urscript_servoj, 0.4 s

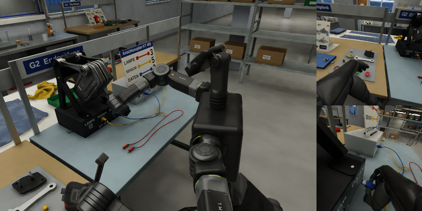R joints 105 22 -115 80 -111 102 -10, 597 -237 42, 43 -15 -89, -26 -97 4, 4, tips 18 33 106, 19 59 108, 7 45 62, -10 43 56, -22 42 51. L joints 90 107 -75 121 -66 48 -147, 380 371 171, 11 -64 -76, -98 -17 0, 96, tips 15 12 123, 21 -106 124, 4 -106 125, -13 -107 122, -28 -104 102. Torso joints 240. Base. Camera 20 753 757, 27 -82 -50, -95 -31 0
servoj([1.8345, 0.3794, -2.0107, 1.4042, -1.9441, 1.7760, -0.1668]) # right
rq_move(245) # right
set_thumb([0.018, 0.033, 0.106]) # right
set_index([0.019, 0.059, 0.108]) # right
set_middle([0.007, 0.045, 0.062]) # right
set_ring([-0.010, 0.043, 0.056]) # right
set_little([-0.022, 0.042, 0.051]) # right
servoj([1.5621, 1.8716, -1.3047, 2.1133, -1.1557, 0.8315, -2.5719]) # left
rq_move(0) # left
set_thumb([0.015, 0.012, 0.123]) # left
set_index([0.021, -0.106, 0.124]) # left
set_middle([0.004, -0.106, 0.125]) # left
set_ring([-0.013, -0.107, 0.122]) # left
set_little([-0.028, -0.104, 0.102]) # left
set_torso([0.240])
set_base([0.000, 0.000, 0.0000])

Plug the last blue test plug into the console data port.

servoj([1.8347, 0.3794, -2.0101, 1.4042, -1.9428, 1.7771, -0.1666]) # right
rq_move(255) # right
set_thumb([0.018, 0.037, 0.105]) # right
set_index([0.019, 0.053, 0.105]) # right
set_little([-0.021, 0.041, 0.051]) # right
set_base([0.000, 0.000, -0.0001])
